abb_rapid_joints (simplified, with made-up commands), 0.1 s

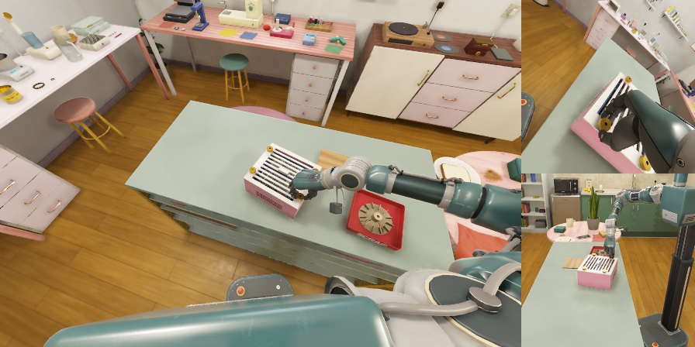R joints 49 73 -82 119 75 -32 -20, 392 -173 133, 1 0 -100, 47 88 0, 18, tips 15 28 124, 24 61 125, 6 61 125, -10 42 56, -22 41 51. Torso joints 832. Base. Head -5 58. Camera 121 -10 738, 53 -4 -85, -9 -100 0
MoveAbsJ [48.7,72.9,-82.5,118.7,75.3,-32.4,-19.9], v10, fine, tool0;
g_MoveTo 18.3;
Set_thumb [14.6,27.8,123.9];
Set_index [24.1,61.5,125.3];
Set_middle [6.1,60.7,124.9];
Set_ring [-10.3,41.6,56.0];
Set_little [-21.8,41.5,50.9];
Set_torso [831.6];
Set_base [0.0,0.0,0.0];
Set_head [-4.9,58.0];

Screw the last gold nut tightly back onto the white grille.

MoveAbsJ [36.1,73.2,-71.3,123.5,50.1,-34.3,12.9], v600, fine, tool0;
g_MoveTo 3.8;
Set_thumb [16.5,36.2,122.4];
Set_index [22.9,55.5,123.6];
Set_middle [6.0,55.5,122.5];
Set_ring [-10.2,43.5,55.3];
Set_little [-21.4,41.5,50.7];
Set_base [0.0,-0.1,0.0];
Set_head [-4.8,57.8];
